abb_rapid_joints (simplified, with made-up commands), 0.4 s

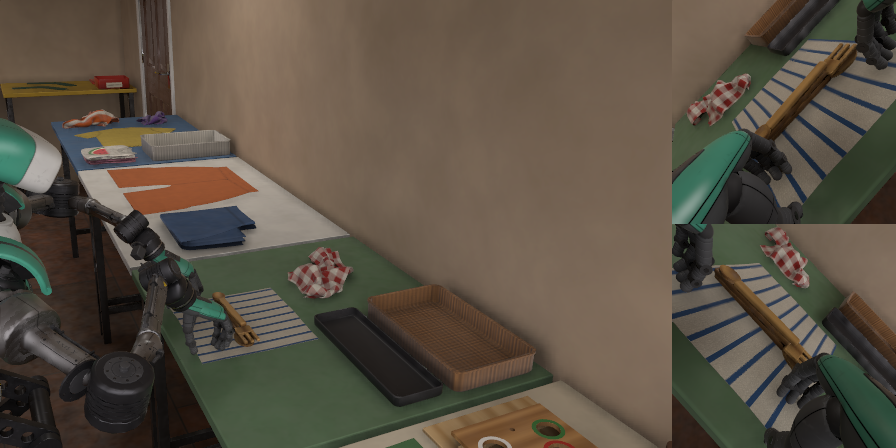R joints 72 57 -63 132 46 -80 57, 476 -119 22, -2 0 -100, 97 23 -2, 36, tips 15 21 125, 21 73 125, 4 72 126, -12 73 122, -28 75 109. L joints 92 55 -83 130 51 -74 63, 481 97 24, -2 1 -100, -96 26 2, 33, tips 15 -23 124, 21 -71 125, 4 -72 126, -12 -73 122, -27 -75 109. Torso joints 149. Base. Camera 104 -1391 768, 45 83 -33, 88 -47 3
T_ROB_R: MoveAbsJ [71.8,56.9,-63.5,131.9,46.0,-79.7,56.8], v10, fine, tool0;
T_ROB_R: g_MoveTo 35.8;
T_ROB_R: Set_thumb [15.0,21.5,124.9];
T_ROB_R: Set_index [20.9,72.5,125.3];
T_ROB_R: Set_middle [4.5,72.0,125.6];
T_ROB_R: Set_ring [-12.3,73.0,121.9];
T_ROB_R: Set_little [-27.8,74.7,109.0];
T_ROB_L: MoveAbsJ [91.9,55.3,-83.5,129.5,50.6,-73.5,62.7], v10, fine, tool0;
T_ROB_L: g_MoveTo 32.9;
T_ROB_L: Set_thumb [15.1,-23.4,123.9];
T_ROB_L: Set_index [21.3,-70.7,125.2];
T_ROB_L: Set_middle [4.2,-71.9,125.6];
T_ROB_L: Set_ring [-12.4,-73.3,122.0];
T_ROB_L: Set_little [-27.5,-74.9,109.2];
Set_torso [148.9];
Set_base [0.0,0.0,0.0];

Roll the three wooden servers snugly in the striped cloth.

T_ROB_R: MoveAbsJ [71.3,56.9,-63.8,131.7,45.2,-79.1,56.9], v20, fine, tool0;
T_ROB_R: g_MoveTo 35.5;
T_ROB_R: Set_thumb [15.1,21.5,124.9];
T_ROB_R: Set_index [20.9,72.1,125.5];
T_ROB_R: Set_middle [4.5,71.9,125.6];
T_ROB_R: Set_ring [-12.3,72.9,121.9];
T_ROB_R: Set_little [-27.7,75.1,109.1];
T_ROB_L: MoveAbsJ [91.3,55.2,-83.8,129.3,49.8,-73.1,62.8], v20, fine, tool0;
T_ROB_L: g_MoveTo 36.0;
T_ROB_L: Set_thumb [15.1,-21.6,124.3];
T_ROB_L: Set_index [21.3,-72.4,125.3];
T_ROB_L: Set_middle [4.2,-72.7,125.6];
T_ROB_L: Set_ring [-12.4,-73.2,122.0];
T_ROB_L: Set_little [-27.4,-74.8,109.2];
Set_base [-0.1,0.0,0.0];
